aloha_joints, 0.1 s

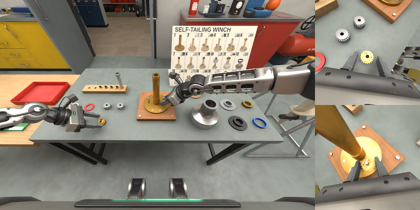R joints 87 35 -113 98 -103 26 10, 500 -36 51, 32 56 -77, 87 -50 0, 41. L joints 91 83 -126 111 -62 28 -61, 386 289 27, 32 -56 -76, -87 -50 0, 55. Torso joints 379. Base. Head 0 50. Camera 117 0 468, 64 0 -77, 0 -100 0
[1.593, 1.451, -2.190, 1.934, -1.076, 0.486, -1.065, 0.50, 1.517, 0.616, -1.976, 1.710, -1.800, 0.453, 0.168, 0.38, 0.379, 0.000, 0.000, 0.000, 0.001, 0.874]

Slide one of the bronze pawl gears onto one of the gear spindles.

[1.533, 1.418, -2.156, 1.916, -1.074, 0.453, -1.065, 0.50, 1.508, 0.612, -1.978, 1.703, -1.806, 0.445, 0.169, 0.01, 0.380, 0.000, 0.000, 0.000, 0.000, 0.873]
